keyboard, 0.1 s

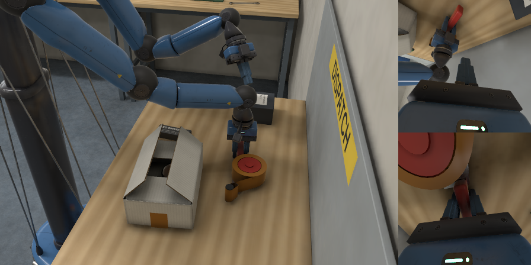R 140 821 994, 0 100 1, -100 0 9, 27. L 165 613 1124, 28 73 -63, 91 0 41, 0. Base. Camera 837, 0 59 81, 100 0 0

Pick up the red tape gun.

R> d1 x26
